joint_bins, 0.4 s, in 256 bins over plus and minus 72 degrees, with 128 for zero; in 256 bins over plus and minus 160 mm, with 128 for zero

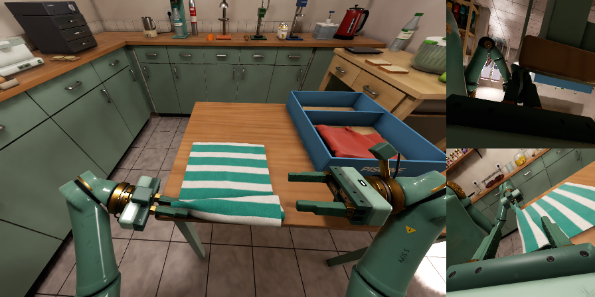R joints 24 5 23 135 150 -136 -149, 394 -144 113, 10 98 -17, 95 -14 -29, 73. L joints 16 0 15 133 145 -150 -170, 376 111 25, 1 -94 -34, 100 1 -1, 10. Torso joints 164. Base. Head 3 46. Camera 231 4 395, 70 4 -72, 5 -100 0

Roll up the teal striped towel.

126 126 123 131 125 120 120 184 128 128 128 128 128 128 128 11 128 128 128 128 128 128
